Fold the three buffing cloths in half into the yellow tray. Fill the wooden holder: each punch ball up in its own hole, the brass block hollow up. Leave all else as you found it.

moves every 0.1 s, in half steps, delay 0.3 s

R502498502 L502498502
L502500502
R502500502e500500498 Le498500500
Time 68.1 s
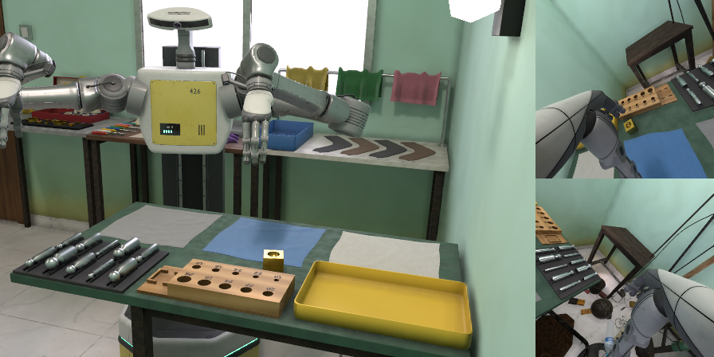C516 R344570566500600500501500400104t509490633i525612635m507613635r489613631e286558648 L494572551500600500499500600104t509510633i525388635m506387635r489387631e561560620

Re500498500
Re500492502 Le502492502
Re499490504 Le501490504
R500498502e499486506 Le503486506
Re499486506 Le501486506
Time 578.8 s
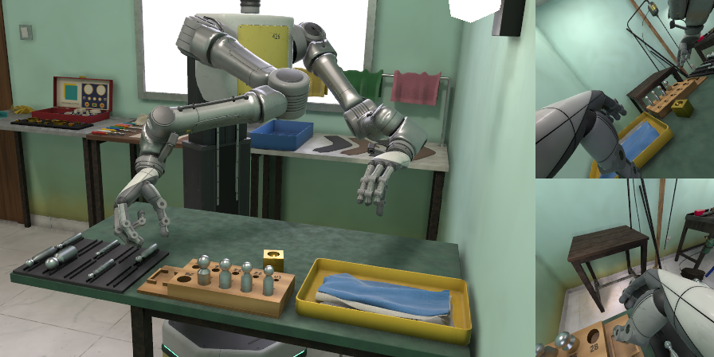C516 R443603497544580458419516444040t514522634i526579635m507579635r489544571e514537570 L563594527475587457544549575093t510504633i525394636m506394636r489393632e578567653

R464490509531520510500
R462492509531520510500
R460494511529520510500
R458496510529520512500
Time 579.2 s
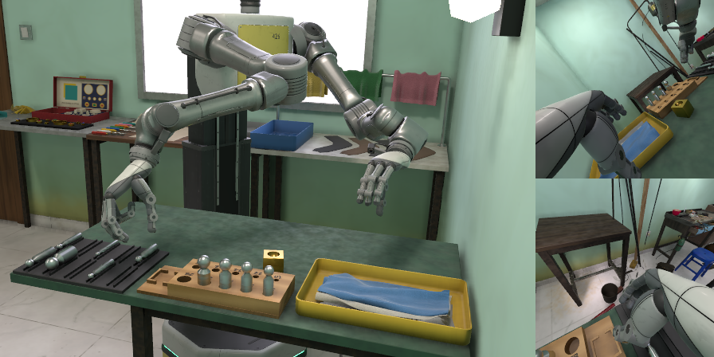C516 R436602499534589470411521460040t514522634i526579635m507579635r489544571e512528566 L563594527475587457544549575093t510504633i525394636m506394636r489393632e578567653

R458498510529520510500e474522486
R460498511529522510500e468524483
R462500511529522510500
R462500509529520510500
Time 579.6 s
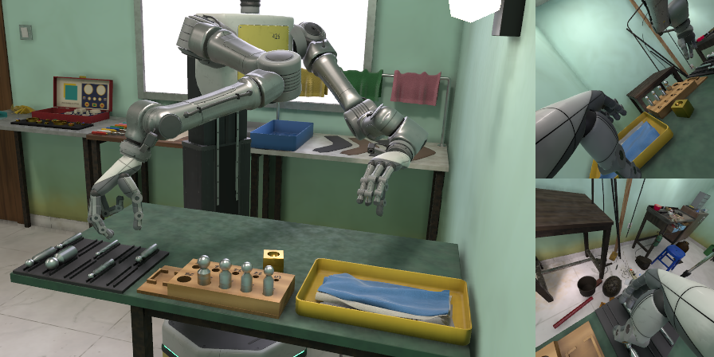C516 R427601501524596485405521478040t514522634i526579635m507579635r489544571e508527562 L563594527475587457544549575093t510504633i525394636m506394636r489393632e578567653

R464502509529520508500
R462504511529520508500
R460504511529520508500
R454504512527520508500
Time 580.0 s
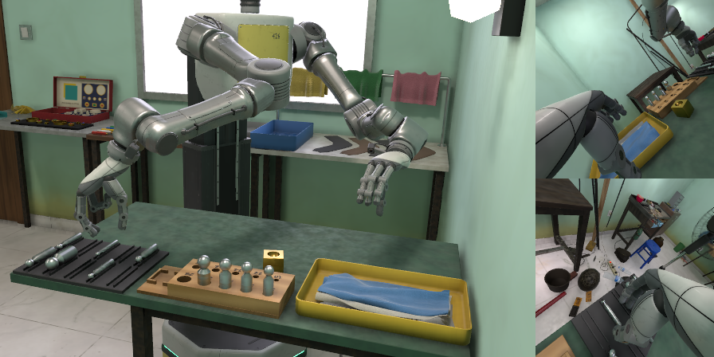C516 R420602504518598500402518495040t514522634i526579635m507579635r489544571e501532559 L563594527475587457544549575093t510504633i525394636m506394636r489393632e578567653

R452506513527520508500
R443510516525518508500
R439514518523516507500
R437522519516512504500e425524485
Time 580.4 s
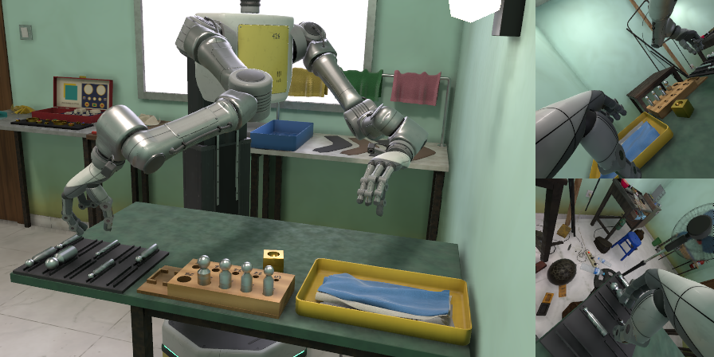C516 R410603506513597521402510514040t514522634i526579635m507579635r489544571e490538554 L563594527475587457544549575093t510504633i525394636m506394636r489393632e578567653

R443532520510508501500e435522491
R455540518506504501500e446526496
R468544514
R483542508
